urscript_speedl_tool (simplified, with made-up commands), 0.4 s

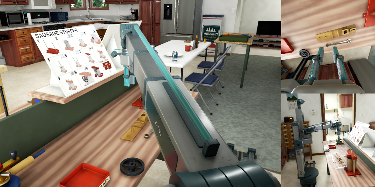R -52 346 1021, 0 100 0, 58 0 82, 27. Base. Camera 603, 0 37 93, 100 0 0

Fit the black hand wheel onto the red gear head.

speedl(in_tool([-0.124, -0.163, 0.092, 0.00, 0.00, -0.21]), a=5)
rq_move(170)
set_base([0.000, 0.000, 0.000])
